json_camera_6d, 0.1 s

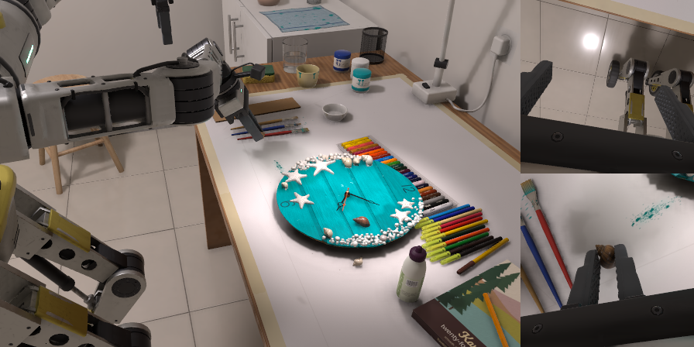R -8 -94 1055, 51 69 51, 1 59 -81, 17. L -223 -333 1080, 1 82 58, 27 56 -79, 110. Camera 589, -1 -82 -58
{"right": {"position": [-0.008, -0.094, 1.055], "rotation": [0.862, -0.418, -0.288, 0.013, 0.586, -0.811], "gripper": 0.017}, "left": {"position": [-0.223, -0.333, 1.080], "rotation": [0.964, -0.162, 0.210, 0.265, 0.556, -0.788], "gripper": 0.110}}

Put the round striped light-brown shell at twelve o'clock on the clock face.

{"right": {"position": [-0.003, -0.095, 1.052], "rotation": [0.861, -0.418, -0.289, 0.012, 0.585, -0.811], "gripper": 0.013}, "left": {"position": [-0.223, -0.333, 1.081], "rotation": [0.964, -0.161, 0.211, 0.265, 0.556, -0.788], "gripper": 0.110}}
